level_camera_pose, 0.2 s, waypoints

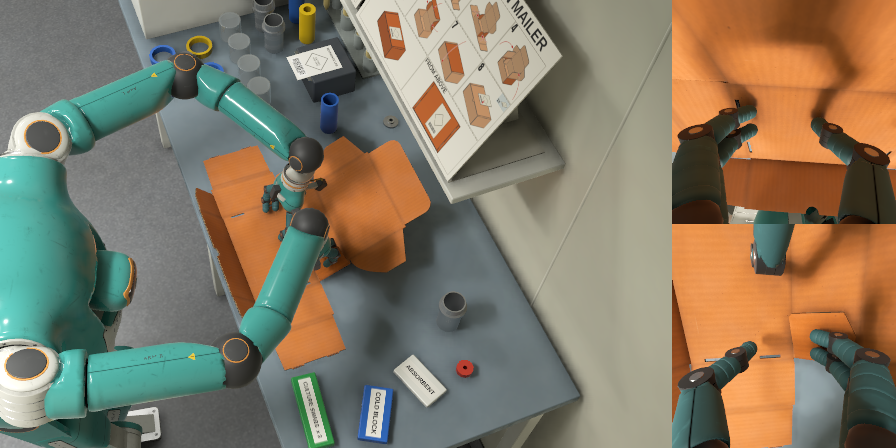R 6 1619 910, 0 98 21, 92 -8 38, 59, tips 0 -39 145, 12 36 146, -12 38 147. L -64 1640 1030, -26 96 -5, 35 4 -93, 60, tips 0 39 145, 12 -38 146, -12 -38 146. Base. Camera 1662, 3 85 53, 100 -4 0
R501905478500598521592492538059t500500500i500500500m500500500 L484910507474596495535504407060t500500500i500500500m500500500 B500500500

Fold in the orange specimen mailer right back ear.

R502907479501598518592492539059i500501501 L484913508473596495535504406060t500502501i500504501
